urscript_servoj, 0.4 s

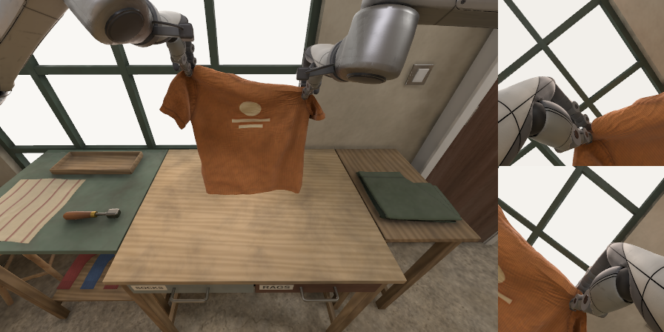R joints 109 70 -79 115 -125 67 -103, 653 -137 1291, 50 4 -87, 86 7 50, 0, tips 17 42 136, 20 58 136, 8 57 137, -11 51 132. L joints 80 56 -29 111 -132 92 -130, 653 138 1344, 50 -4 -87, -86 8 -50, 0, tips 17 -43 135, 26 -55 136, 6 -54 136, -11 -51 131. Torso joints 763. Base. Head 0 39. Camera 141 -1 1473, 78 0 -63, 0 -100 0
servoj([1.9043, 1.2136, -1.3862, 2.0070, -2.1856, 1.1644, -1.7957]) # right
rq_move(255) # right
set_thumb([0.017, 0.042, 0.136]) # right
set_index([0.020, 0.058, 0.136]) # right
set_middle([0.008, 0.057, 0.137]) # right
set_ring([-0.011, 0.051, 0.132]) # right
servoj([1.3954, 0.9771, -0.5118, 1.9322, -2.2977, 1.5986, -2.2635]) # left
rq_move(255) # left
set_thumb([0.017, -0.043, 0.135]) # left
set_index([0.026, -0.055, 0.136]) # left
set_middle([0.006, -0.054, 0.136]) # left
set_ring([-0.011, -0.051, 0.131]) # left
set_torso([0.763])
set_base([0.000, 0.000, 0.0000])
set_head([0.0012, 0.6791])

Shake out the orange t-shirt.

servoj([1.8303, 1.1977, -1.4088, 2.0908, -2.3115, 1.1809, -1.6823]) # right
set_thumb([0.022, 0.077, 0.119]) # right
set_index([0.021, 0.038, 0.127]) # right
set_middle([0.006, 0.043, 0.130]) # right
servoj([1.2975, 0.9844, -0.5309, 2.0281, -2.3581, 1.5699, -2.2025]) # left
set_thumb([0.021, -0.076, 0.119]) # left
set_index([0.021, -0.035, 0.127]) # left
set_middle([0.005, -0.043, 0.131]) # left
set_ring([-0.012, -0.051, 0.131]) # left
set_base([0.000, 0.000, -0.0002])
